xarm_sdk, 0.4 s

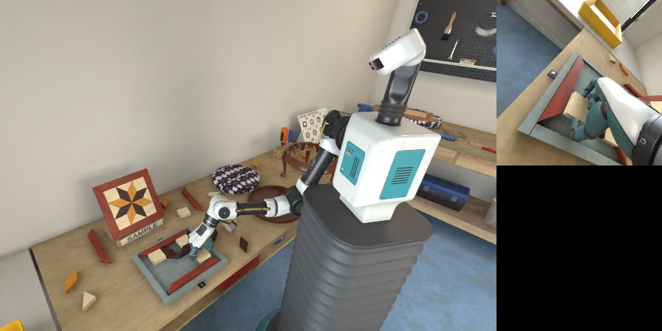R 500 -187 37, 0 0 -100, 86 51 0, 31, tips 16 15 109, 16 77 108, 6 45 63, -10 43 56, -22 42 51. Base. Camera 561 581 884, -25 -84 -48, -97 25 7
arm.set_servo_cartesian([500.5, -186.5, 37.0, -179.9, 0.1, 120.8])
arm.set_gripper_position(272)
arm.move_thumb(15.6, 15.4, 108.8)
arm.move_index(16.1, 76.9, 107.7)
arm.move_middle(6.4, 45.3, 62.7)
arm.move_ring(-10.4, 43.0, 55.8)
arm.move_little(-22.0, 41.9, 51.2)
base.move(0.0, 0.0, 0.0)

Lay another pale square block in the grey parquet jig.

arm.set_servo_cartesian([499.3, -184.4, 17.9, -179.9, 0.1, 120.8])
arm.set_gripper_position(139)
arm.move_thumb(15.5, 18.9, 108.3)
arm.move_index(16.1, 73.4, 107.2)
arm.move_middle(6.4, 44.6, 63.2)
arm.move_ring(-10.1, 42.5, 55.7)
arm.move_little(-21.4, 41.1, 50.8)
